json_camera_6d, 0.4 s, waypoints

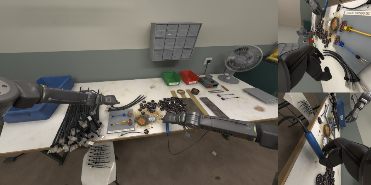R 193 198 639, 10 35 93, -97 -15 17, 13, tips 12 27 103, 21 53 105, 6 53 105, -8 34 49, -17 32 46. L -185 81 666, -8 26 96, -99 8 -11, 16, tips 14 -19 90, 14 -59 91, 5 -37 62, -8 -34 55, -18 -33 50. Base. Head -8 38. Camera 588, 0 -79 -62
{"right": {"position": [0.193, 0.198, 0.639], "rotation": [-0.197, 0.924, -0.329, -0.975, -0.149, 0.166], "gripper": 0.013, "thumb": [0.012, 0.027, 0.103], "index": [0.021, 0.053, 0.105], "middle": [0.006, 0.053, 0.105], "ring": [-0.008, 0.034, 0.049], "little": [-0.017, 0.032, 0.046]}, "left": {"position": [-0.185, 0.081, 0.666], "rotation": [0.108, 0.962, -0.250, -0.991, 0.083, -0.108], "gripper": 0.016, "thumb": [0.014, -0.019, 0.090], "index": [0.014, -0.059, 0.091], "middle": [0.005, -0.037, 0.062], "ring": [-0.008, -0.034, 0.055], "little": [-0.018, -0.033, 0.050]}, "base": [0.000, 0.000, 0.000], "head": [-0.138, 0.661]}

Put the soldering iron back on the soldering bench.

{"right": {"position": [0.192, 0.216, 0.651], "rotation": [-0.186, 0.931, -0.315, -0.976, -0.139, 0.168], "gripper": 0.000, "thumb": [0.015, 0.045, 0.096], "index": [0.019, 0.045, 0.103], "middle": [0.005, 0.044, 0.101], "ring": [-0.008, 0.034, 0.048], "little": [-0.017, 0.032, 0.046]}, "left": {"position": [-0.186, 0.081, 0.666], "rotation": [0.109, 0.962, -0.250, -0.991, 0.084, -0.108], "gripper": 0.016, "thumb": [0.014, -0.019, 0.091], "index": [0.014, -0.059, 0.091], "middle": [0.006, -0.037, 0.062], "ring": [-0.008, -0.034, 0.056], "little": [-0.017, -0.033, 0.050]}, "base": [0.000, 0.000, 0.000], "head": [-0.137, 0.661]}
